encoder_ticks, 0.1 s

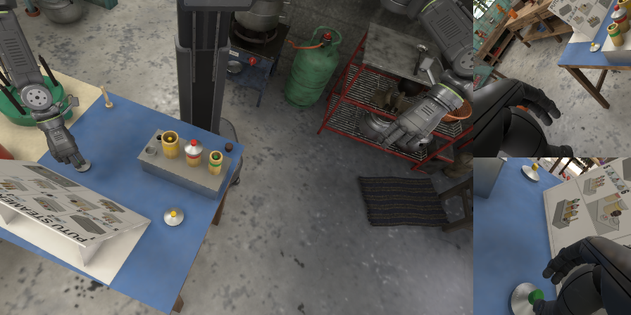R joints 43 84 -96 92 156 -4 -82, 376 -454 56, 0 0 -100, 94 35 0, 26, tips 13 21 104, 20 58 105, 5 60 105, -8 34 55, -18 33 49. L joints 93 52 -92 62 123 -70 -60, 605 319 347, 0 1 -100, -42 91 1, 32, tips 13 -17 105, 20 -62 105, 5 -62 105, -8 -34 56, -18 -33 50. Torso joints 832. Base. Camera 869 -176 805, -48 23 -84, 22 97 14
2541,3005,956,3099,3828,2001,1116,26,13,21,104,20,58,105,5,60,105,-8,34,55,-18,33,49,3105,2641,998,2757,3446,1246,1360,32,13,-17,105,20,-62,105,5,-62,105,-8,-34,56,-18,-33,50,832,0,0,2048

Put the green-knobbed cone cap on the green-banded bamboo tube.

2370,2972,1121,3061,3911,1998,1012,21,13,25,104,20,55,105,5,58,105,-8,35,54,-18,33,49,3105,2641,998,2758,3446,1246,1360,32,13,-17,105,20,-62,105,5,-62,105,-8,-34,56,-18,-33,50,832,0,0,2048
